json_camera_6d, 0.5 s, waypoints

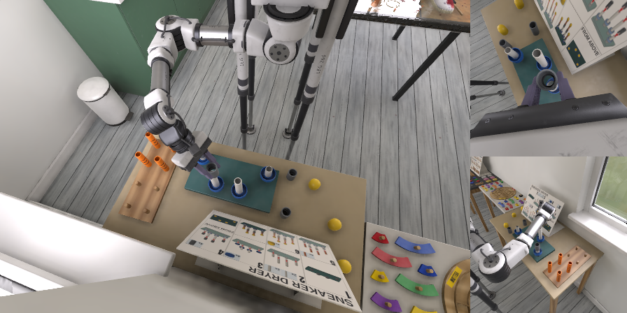R -70 42 662, 53 61 59, -52 78 -35, 32. Base. Camera 815, -6 -43 -90
{"arm": {"position": [-0.070, 0.042, 0.662], "rotation": [0.671, 0.117, -0.732, -0.516, 0.783, -0.347], "gripper": 0.032}, "base": [0.000, 0.000, 0.000]}

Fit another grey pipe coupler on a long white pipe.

{"arm": {"position": [-0.078, 0.050, 0.690], "rotation": [0.671, 0.118, -0.732, -0.516, 0.783, -0.347], "gripper": 0.019}, "base": [0.000, 0.000, 0.000]}
